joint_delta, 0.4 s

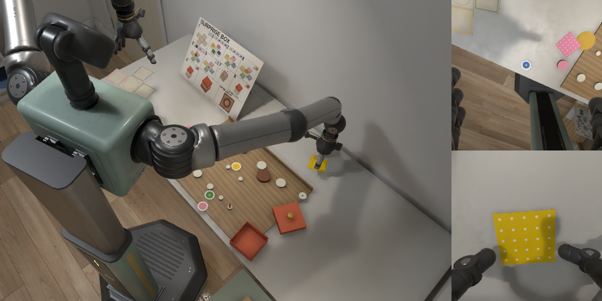R joints 81 43 -125 38 -57 27 91, 588 -559 36, 0 1 -100, 100 6 0, 62, tips 0 -40 139, 23 103 129, 0 39 140, -23 103 129. L joints 131 39 -108 118 -84 32 -105, 449 183 396, 0 0 -100, 0 -100 0, 126, tips 0 76 145, 23 -74 147, 0 -74 147, -23 -74 147. Torso joints 808. Base. Camera -320 -580 1252, 51 26 -82, 46 -89 1

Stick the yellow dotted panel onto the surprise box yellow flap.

R478483496466513517499501t500500500i500500500m500500500r500500500 B500500500
